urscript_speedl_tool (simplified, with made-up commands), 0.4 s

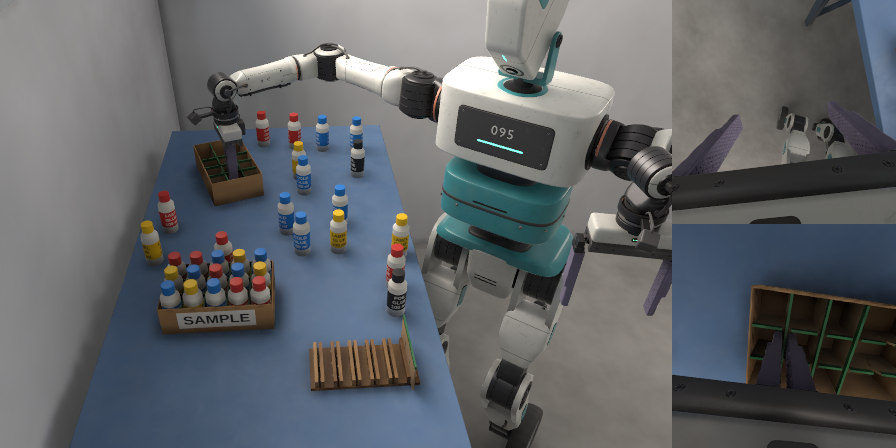R -286 861 1391, 0 100 0, -39 0 92, 7. L 467 706 730, 0 100 0, -99 0 17, 128. Base. Camera 919, 0 60 80, 100 0 0

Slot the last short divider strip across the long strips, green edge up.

right: speedl(in_tool([0.000, 0.001, -0.011, 0.00, 0.00, 0.00]), a=5)
right: rq_move(221)
left: speedl(in_tool([0.000, 0.000, 0.000, 0.00, 0.00, 0.00]), a=5)
left: rq_move(0)
set_base([0.000, 0.000, 0.000])
